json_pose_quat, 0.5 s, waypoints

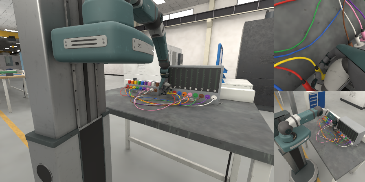R 159 669 43, 62 19 -76, -78 18 -59, 1, tips 18 35 106, 19 56 107, 6 46 62. Base. Camera 261 -334 260, -34 92 -20, 94 35 0
{"arm": {"position": [0.159, 0.669, 0.043], "rotation": [0.315, -0.622, 0.702, -0.144], "gripper": 0.001, "thumb": [0.018, 0.035, 0.106], "index": [0.019, 0.056, 0.107], "middle": [0.006, 0.046, 0.062]}, "base": [0.000, 0.000, 0.000]}

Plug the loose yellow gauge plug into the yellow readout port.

{"arm": {"position": [0.160, 0.674, 0.044], "rotation": [0.315, -0.622, 0.702, -0.143], "gripper": 0.000, "thumb": [0.021, 0.059, 0.090], "index": [0.024, 0.034, 0.089]}}
